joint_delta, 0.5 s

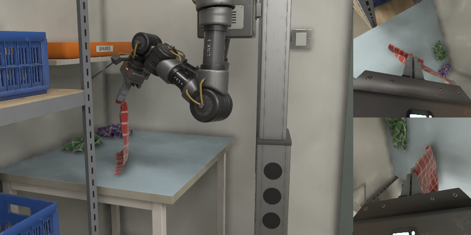R joints 4 -7 -16 124 -20 -99 -68, 465 -84 1051, 48 18 -86, -85 -16 -51, 2. L joints -4 8 -22 138 1 -100 -118, 401 163 1052, 50 -12 -86, 51 -76 40, 2. Torso joints 945. Base. Camera -79 1489 1236, 21 -96 -18, -98 -21 -1

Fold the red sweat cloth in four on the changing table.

R424519497514497488486501 L430509470487484509540501
